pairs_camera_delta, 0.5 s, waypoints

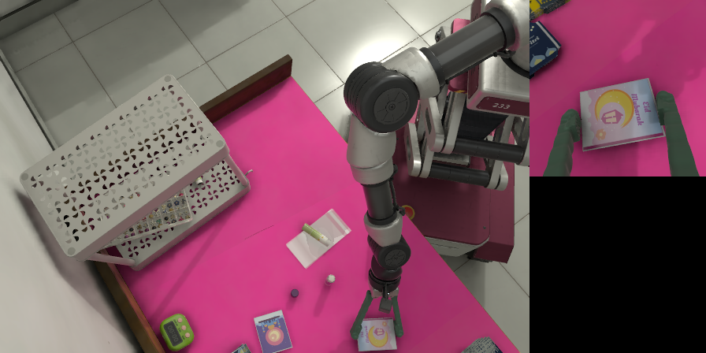R 268 372 1119, 2 86 50, -100 4 -2, 90. Camera 1632, 0 -35 -94

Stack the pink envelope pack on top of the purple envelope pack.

position x=-122 y=-3 z=-14 rotation rx=-0.1 ry=+11.7 rz=+33.5 grip=-4
